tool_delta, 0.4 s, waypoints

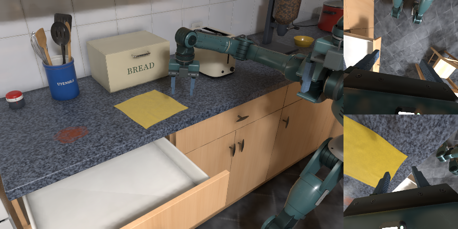R 37 505 965, -5 100 1, 100 5 -7, 59. L 348 302 546, 0 100 0, 57 0 -82, 110. Camera 1503, 0 54 84, 100 1 0

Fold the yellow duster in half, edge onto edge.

R518509549493499500472 L500500500
